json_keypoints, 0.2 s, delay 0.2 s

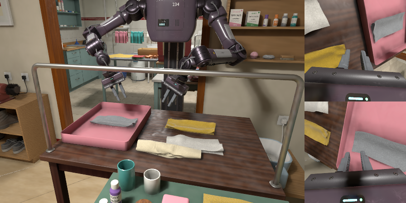R 422 -198 152, 4 43 -90, 35 -85 -39, 27. L 420 44 145, 4 -44 -90, -35 -85 40, 27. Base. Camera 1380 201 510, -91 -22 -35, -24 97 0
{"right": {"points": [416.9, -249.3, 260.5, 414.0, -177.8, 161.4, 430.3, -217.6, 143.2]}, "left": {"points": [414.8, 95.8, 252.6, 411.6, 23.7, 153.9, 427.9, 63.6, 135.3]}, "base": [0.0, 0.0, 0.000]}

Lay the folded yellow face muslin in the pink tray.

{"right": {"points": [419.6, -174.5, 268.0, 404.5, -113.3, 162.8, 434.2, -151.9, 148.4]}, "left": {"points": [419.1, 137.1, 258.8, 404.7, 76.4, 153.5, 433.3, 113.6, 139.5]}, "base": [0.1, 0.0, 0.000]}
